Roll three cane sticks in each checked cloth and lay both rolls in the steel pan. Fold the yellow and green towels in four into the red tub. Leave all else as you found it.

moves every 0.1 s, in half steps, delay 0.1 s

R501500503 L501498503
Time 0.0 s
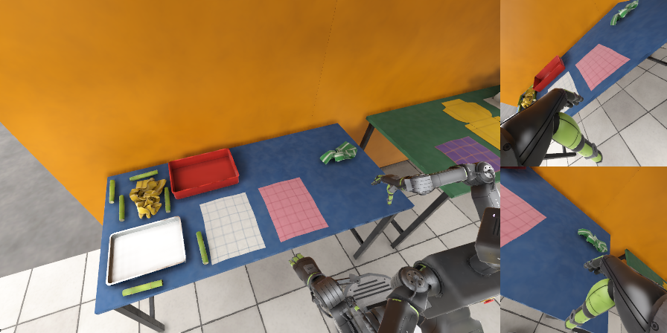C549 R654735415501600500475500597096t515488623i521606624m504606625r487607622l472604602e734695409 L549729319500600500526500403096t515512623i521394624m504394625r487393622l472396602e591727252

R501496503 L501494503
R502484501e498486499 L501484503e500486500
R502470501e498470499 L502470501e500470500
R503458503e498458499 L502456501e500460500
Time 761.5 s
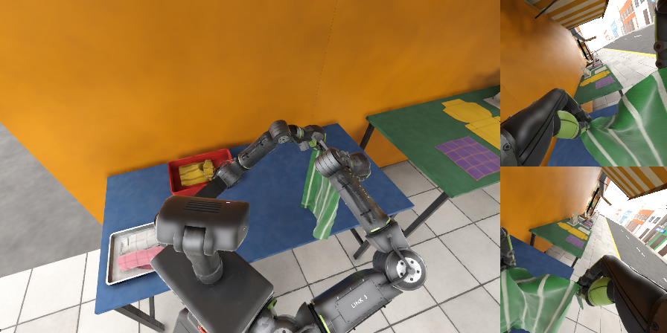C549 R584658382517595527592474531000t515542624i522550626m505547625r487547622l473549610e587649299 L569668423546589504423542451000t513459624i521453625m504450626r487453622l473451609e475690405

hold
hold
hold
hold
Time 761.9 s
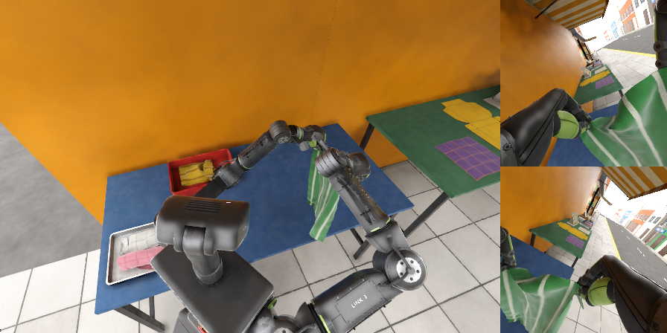C549 R584658382517595528592474531000t515542624i522550626m505547625r487547622l473549610e587649299 L569668423546589504423542451000t513459624i521453625m504450626r487453622l473451609e475690404

hold
hold
hold
hold
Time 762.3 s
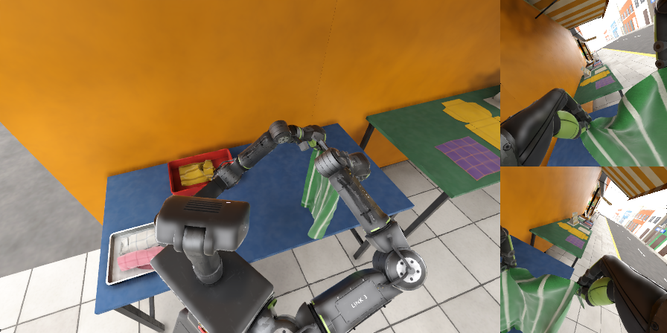C549 R584658382517595528592474531000t515542624i522550626m505547625r487547622l473549610e587649299 L569668423546589504423542451000t513459624i521453625m504450626r487453622l473451609e475690404

hold
hold
hold
hold
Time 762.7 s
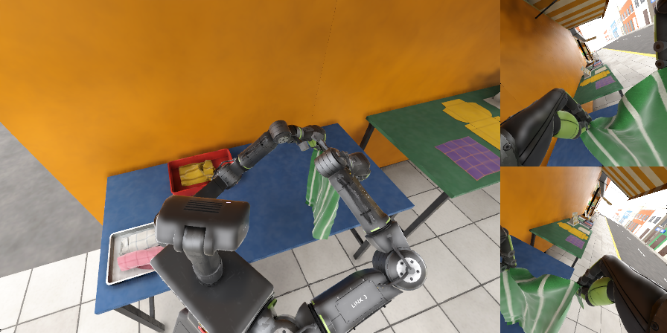C549 R584658382517595528592474531000t515542624i522550626m505547625r487547622l473549610e587649299 L569668423546589504423542451000t513459624i521453625m504450626r487453622l473451609e475690404

hold
hold
hold
hold
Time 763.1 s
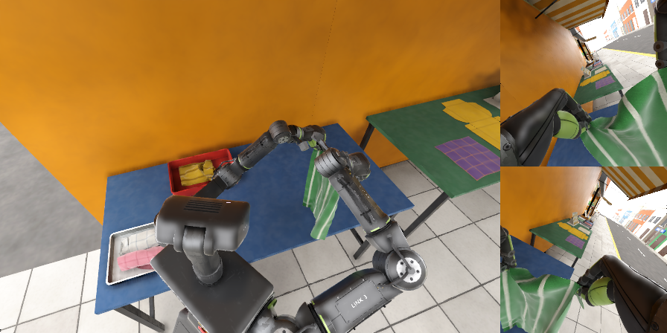C549 R584658382517595528592474531000t515542624i522550626m505547625r487547622l473549610e587649299 L569668423546589504423542451000t513459624i521453625m504450626r487453622l473451609e475690404

hold
hold
hold
hold
